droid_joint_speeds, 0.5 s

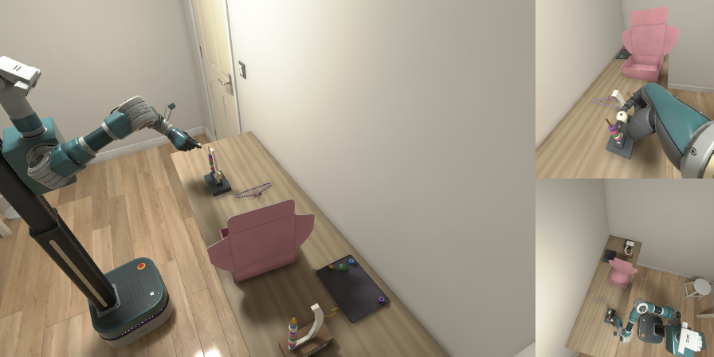R joints 113 8 -126 96 -108 97 17, 607 -58 249, 70 -8 -71, -11 -99 1, 9, tips 15 30 124, 16 64 125, 6 45 63, -10 43 56, -22 42 51. Torso joints 724. Base. Camera 263 -1211 1000, 41 64 -65, 83 -56 -4

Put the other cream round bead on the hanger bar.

[-0.10, 0.00, 0.07, -0.20, -0.10, 0.00, -0.16, 1.00, 0.000, 0.000, 0.000, 0.000, 0.000, 0.000, 0.000, 0.000, 0.000, 0.000, 0.000, 0.000, 0.000, 0.000, 0.000, -0.002, 0.000, 0.000, 0.000]
